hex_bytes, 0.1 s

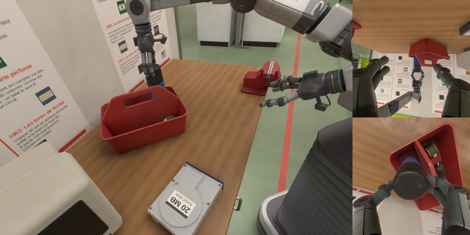R -146 332 722, -1 100 0, -8 0 -100, 64, tips 0 -44 145, 12 38 147, -12 37 147. L 264 364 499, -68 50 53, -61 0 -79, 93, tips 0 56 146, 12 -55 147, -12 -54 147. Camera 1450, -8 65 76, 99 12 0

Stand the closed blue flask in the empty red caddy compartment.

8008008008008008009B180080080080080080080080080080080080080080080041A800800800800800800800800800
